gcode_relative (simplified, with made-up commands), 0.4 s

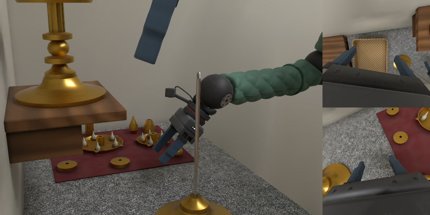R 694 -306 837, 67 -1 -74, -2 -100 -1, 70. L 803 141 1155, 35 5 -93, -19 -97 -13, 110. Base. Camera 876 545 1205, -20 -94 -27, -98 21 0

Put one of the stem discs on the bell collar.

T1 G91 G1 X58.9 Y-66.8 Z-8.1 A-0.1 B0.3 C-10.9 S70.3
T2 G91 G1 X0.4 Y-0.1 Z-0.3
